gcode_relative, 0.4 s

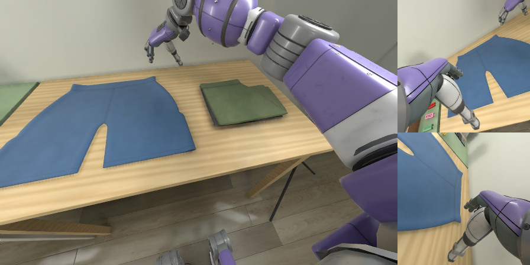R 740 -111 140, 32 -12 -94, 49 87 6, 96, tips 15 -12 123, 21 106 124, 4 106 125, -13 107 122. L 419 260 271, 0 0 -100, -100 0 0, 96, tips 15 12 123, 21 -106 124, 4 -106 125, -13 -107 122. Base. Head -22 52. Camera 187 -29 377, 57 -23 -79, -37 -93 0

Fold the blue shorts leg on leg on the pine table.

M100 (base) 15.5 25.7 0.9
